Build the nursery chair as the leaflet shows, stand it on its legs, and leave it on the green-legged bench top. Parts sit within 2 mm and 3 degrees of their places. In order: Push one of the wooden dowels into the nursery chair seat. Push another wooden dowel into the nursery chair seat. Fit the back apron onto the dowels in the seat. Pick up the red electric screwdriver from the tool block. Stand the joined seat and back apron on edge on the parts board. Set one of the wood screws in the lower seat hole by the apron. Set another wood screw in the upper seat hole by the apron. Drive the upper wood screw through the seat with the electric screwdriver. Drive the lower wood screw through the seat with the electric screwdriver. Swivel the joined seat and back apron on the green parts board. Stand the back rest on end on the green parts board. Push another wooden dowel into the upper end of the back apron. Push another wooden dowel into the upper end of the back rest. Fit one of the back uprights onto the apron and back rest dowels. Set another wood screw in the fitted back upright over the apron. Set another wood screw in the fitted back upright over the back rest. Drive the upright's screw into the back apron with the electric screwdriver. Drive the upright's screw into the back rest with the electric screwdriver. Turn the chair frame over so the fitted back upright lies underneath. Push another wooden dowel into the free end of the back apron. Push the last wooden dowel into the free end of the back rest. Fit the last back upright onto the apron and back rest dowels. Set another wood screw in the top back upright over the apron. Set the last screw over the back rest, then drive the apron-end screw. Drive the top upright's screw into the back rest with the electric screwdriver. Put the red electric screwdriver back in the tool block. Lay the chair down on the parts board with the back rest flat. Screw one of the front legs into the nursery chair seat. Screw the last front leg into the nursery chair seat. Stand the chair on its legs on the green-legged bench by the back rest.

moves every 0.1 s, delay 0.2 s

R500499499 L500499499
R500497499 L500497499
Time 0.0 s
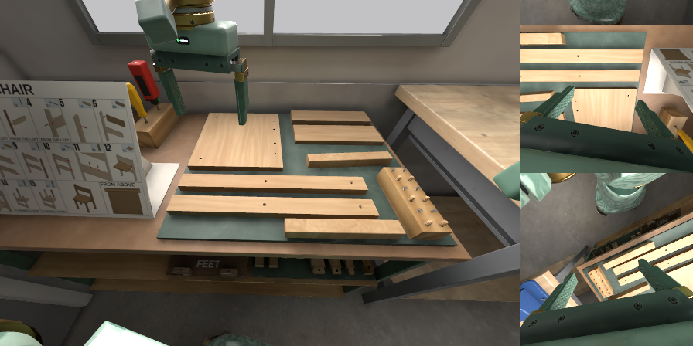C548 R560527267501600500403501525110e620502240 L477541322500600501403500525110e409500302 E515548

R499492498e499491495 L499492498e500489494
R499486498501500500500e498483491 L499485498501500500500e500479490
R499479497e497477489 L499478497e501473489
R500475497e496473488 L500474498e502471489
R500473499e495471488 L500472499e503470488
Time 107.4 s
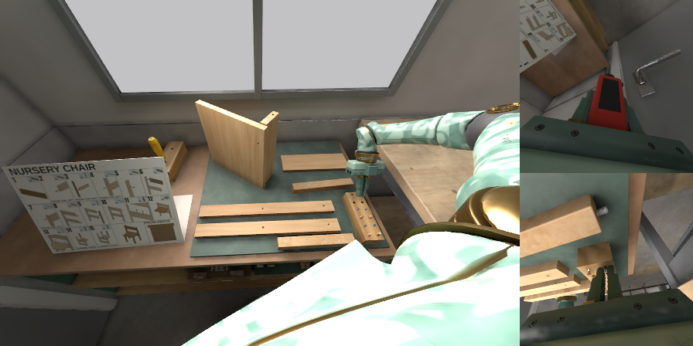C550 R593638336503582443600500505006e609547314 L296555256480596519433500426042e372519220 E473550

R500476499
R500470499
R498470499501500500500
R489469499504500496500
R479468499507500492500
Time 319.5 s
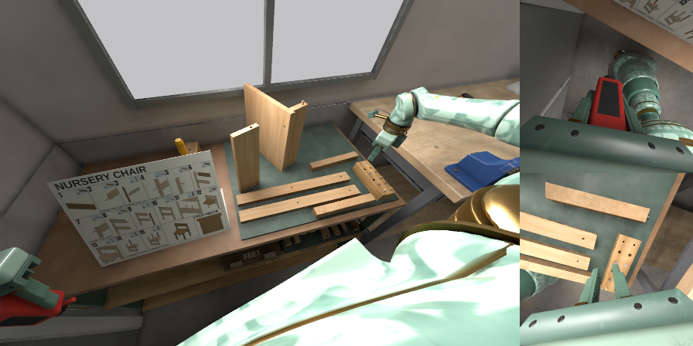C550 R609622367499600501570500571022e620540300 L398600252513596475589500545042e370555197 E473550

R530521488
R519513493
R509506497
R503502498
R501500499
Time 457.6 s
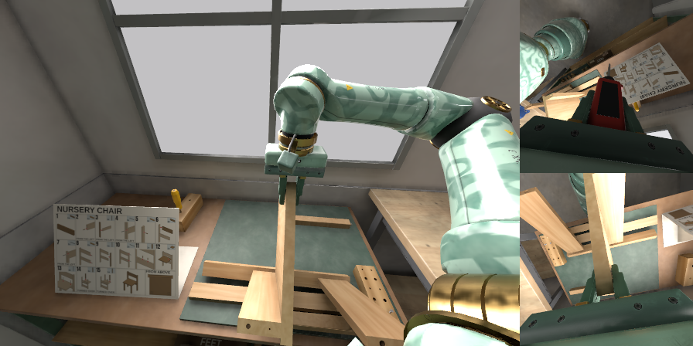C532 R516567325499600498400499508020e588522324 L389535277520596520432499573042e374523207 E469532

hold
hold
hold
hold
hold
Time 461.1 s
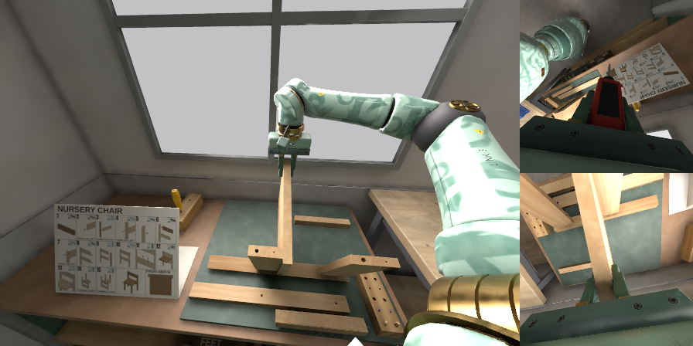C532 R519574363501600505400501508020e584524328 L389535277520596520432499573042e374523207 E469532

R504514533507501501500
R504516534508501500500
R504518534508501500500
R504519533509501500500
R503520532508501500500
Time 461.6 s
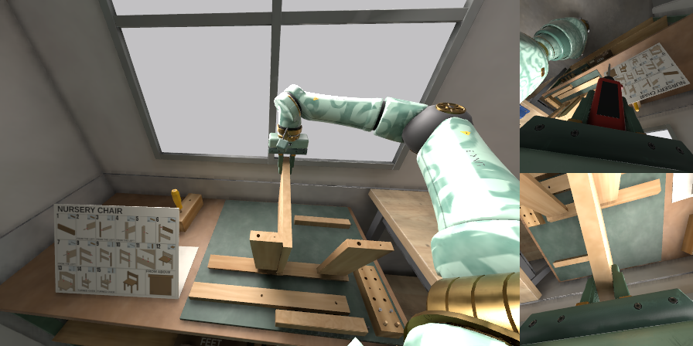C532 R520578375502600509400501508020e580526330 L389535277520596520432499573042e374523207 E469532

R504521531508501500500
R503523530508501500500
R503523529509501500500
R503522525509501500500
R502520521507501500500
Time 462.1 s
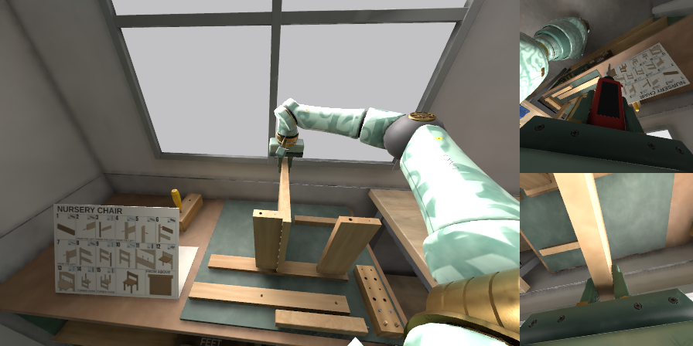C532 R522588392502598518400501508020e574531333 L389535277520596520432499573042e374523207 E469532

R502517516506501500500
R502515515508501500500
R502515514509501500500
R501514511506501500500
R501510506
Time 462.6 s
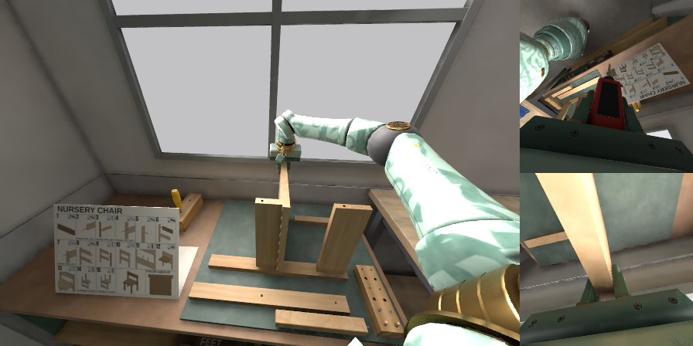C532 R522597403503597524400501508020e569536335 L389535277520596520432499573042e374523207 E469532

R500506501
hold
hold
R500501497
R500507499502501501524
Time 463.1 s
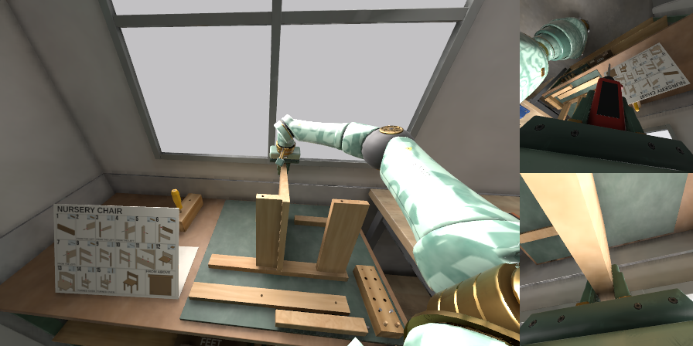C532 R523600406503596527400501508020e567538336 L389535277520596520432499573042e374523207 E469532

R500507499
hold
hold
R500497499501500500500
R500489496
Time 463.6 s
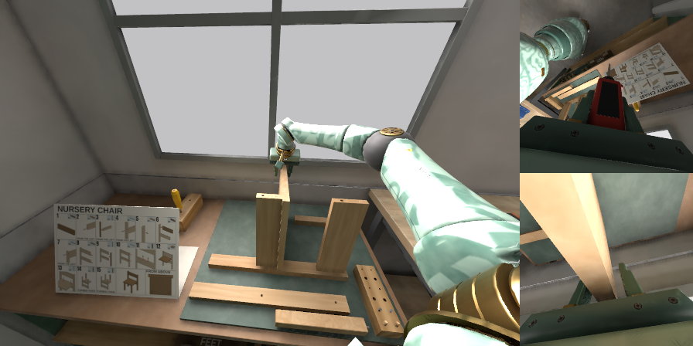C532 R523601406503596528400500508044e568539336 L389534277520596520432499573042e374523207 E469532

R499479492
R499472490
R500470490
R500473491
R499477492
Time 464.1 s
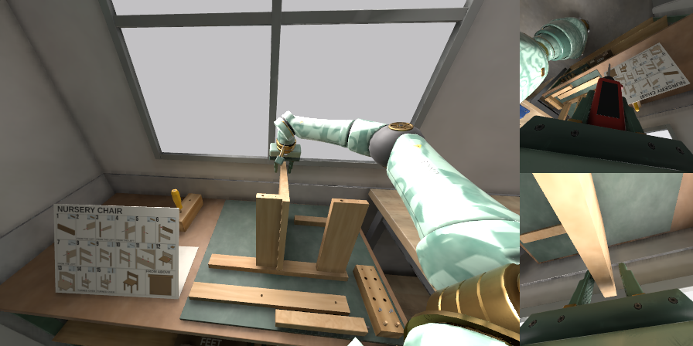C532 R522594404503596530400500508044e571535335 L389535277520596520432499573042e374523207 E469532

R500485494
R500492497
hold
hold
R501500499
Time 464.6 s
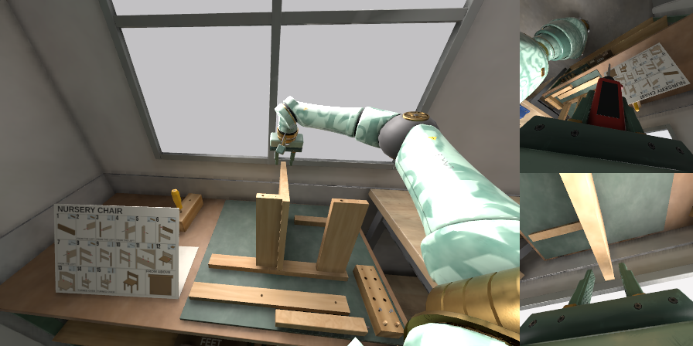C532 R522584401503596530400500508044e573530333 L389535277520596520432499573042e374523207 E469532

hold
R501497498
R500487495
R499477490
R499471487
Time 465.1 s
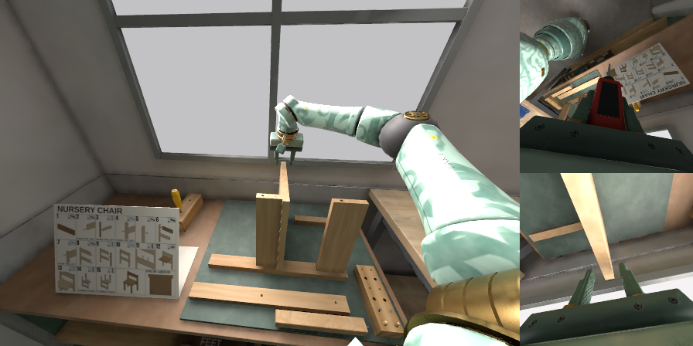C532 R522583400503596529400500508044e573530333 L389535277520596520432499573042e374523207 E469532

R499471487
R500481492
hold
hold
hold
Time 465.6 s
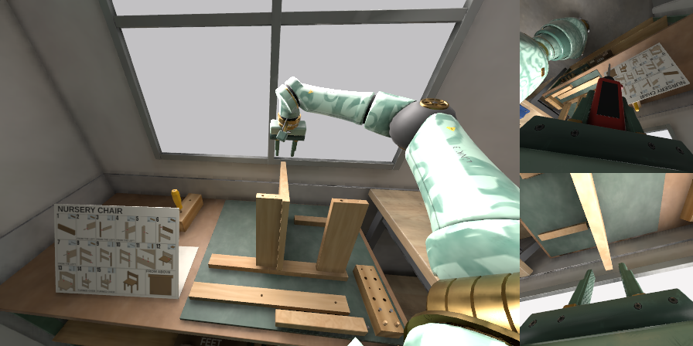C532 R522571396503595530400500508044e575524331 L389535277520596520432499573042e374523207 E469532

B500500499
B500503490
B501509474
B503515456
B504519443
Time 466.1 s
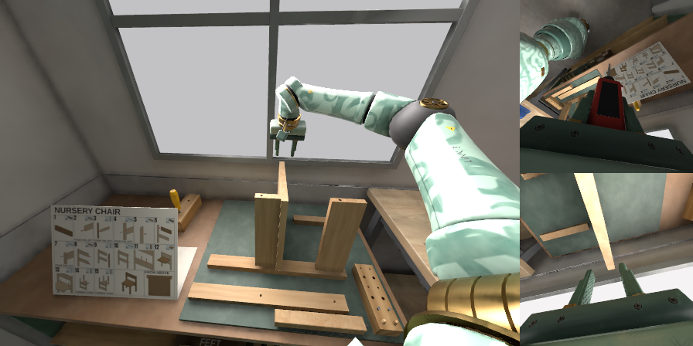C532 R522572396503596529400500509044e574524332 L388534277520596520431499573042e374523206 E469532

B504522435
B504522434
B504520440
B504516451
B502511467
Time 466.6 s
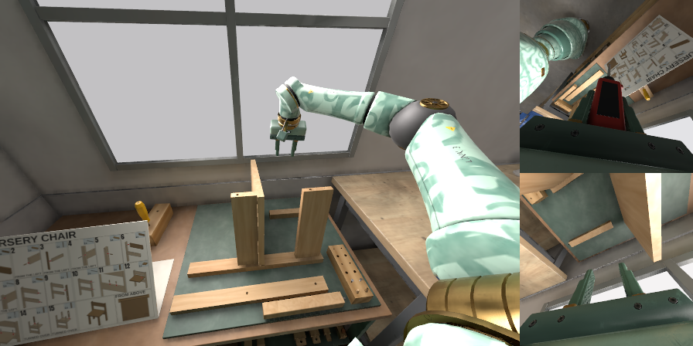C532 R522572396503596529400500509044e573524333 L389535277520596520432499573042e375523205 E469532

B501505484
B500504487
B501508475
B501514457
B502518443
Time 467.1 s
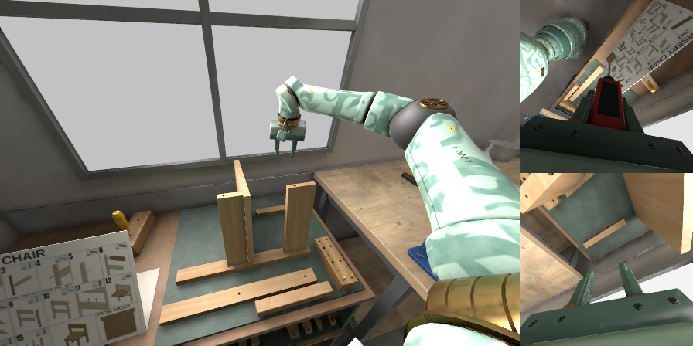C532 R522572396503596529400500509044e574524332 L388534277520596520431499573042e374523206 E469532

B502521436
B503522434
B502520439
B502516451
B501510467
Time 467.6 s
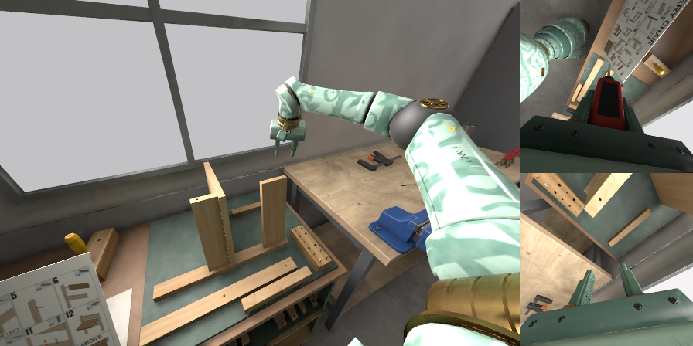C532 R522572396503596529400500509044e573524333 L389534277520596520432499573042e375523205 E469532

B501504485
hold
hold
hold
hold
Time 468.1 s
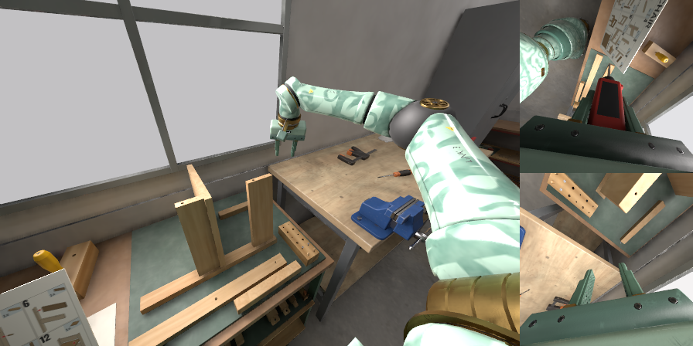C532 R522572396503596529400500509044e575524331 L389534277520596520432499573042e374523207 E469532

R505512490498499500478
R509527480497499500500
R513537473496499500500
R515541469495498500500
R515543468494498501500
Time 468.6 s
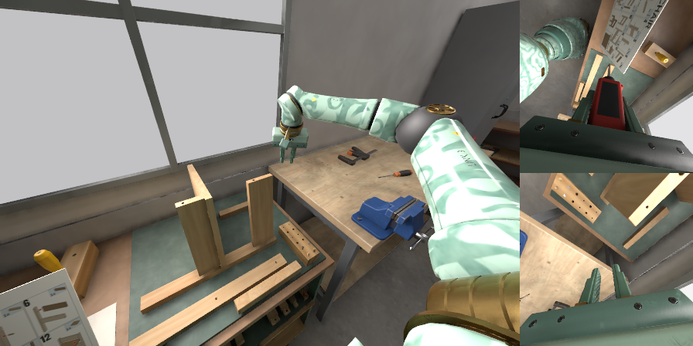C532 R524579390503596527400501507022e579526331 L389535277520596520432499573042e374523207 E469532

R515543468494498501500
R515543468494498500500
R515543468494498500500
R514543468494498500500
R514542468494498500500
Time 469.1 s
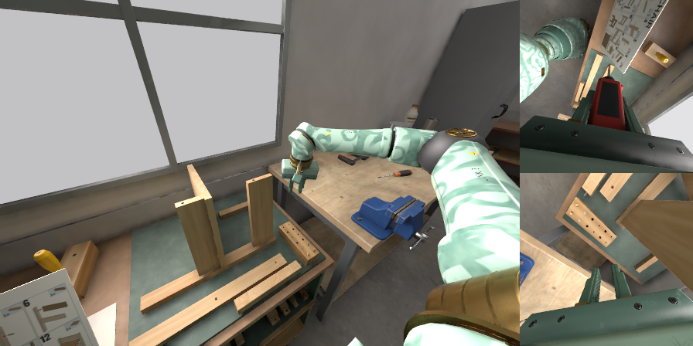C532 R532602374501598517400501504022e591536326 L388535277520596520432499573042e374523207 E469532

R515543468494498500500
R515543468494498501500
R515543468495498501500
R514541469495499500500
R513536472495499500500
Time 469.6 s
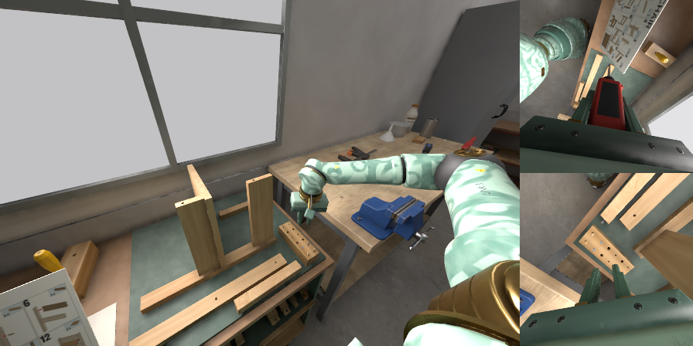C532 R539624357500600507400500500022e599544322 L389535277520596520432499573042e374523207 E469532

R510529478496499500500
R506518486
R503509493499499500500
hold
hold
